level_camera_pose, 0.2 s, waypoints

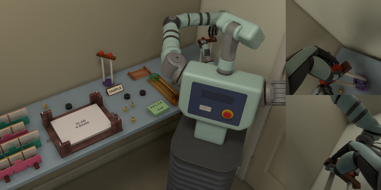R 348 1023 1656, -23 0 97, 0 -100 0, 1, tips 13 29 104, 13 48 106, 6 38 52. L 419 999 1669, 0 100 0, 26 0 -97, 16, tips 14 -24 104, 20 -52 105, 5 -53 105. Base. Camera 1221, 0 66 75, 100 0 0
R587756664477500597500400500001t500500500i500500500m500500500 L605750667500600500526500403016t500500500i500500500m500500500 B500500500

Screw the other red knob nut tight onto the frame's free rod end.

R587756664477501597500400501000t505530484i507467480 L604750667500600500479500402001t500489497i499506499m500504499
